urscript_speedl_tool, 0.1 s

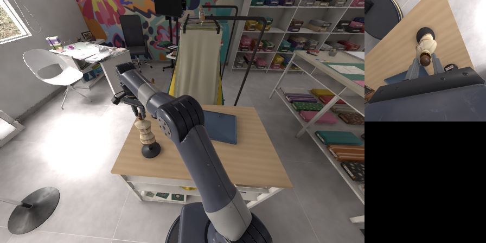R -216 452 491, 1 100 -1, -92 1 39, 34. Base. Head 6 45. Camera 1534, 0 71 70, 100 0 0

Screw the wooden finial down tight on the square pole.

speedl(in_tool([-0.001, -0.006, 0.006, 0.01, -0.04, -2.00]), a=5)
rq_move(177)
set_base([0.000, 0.000, 0.00])
set_head([0.00, 0.00])
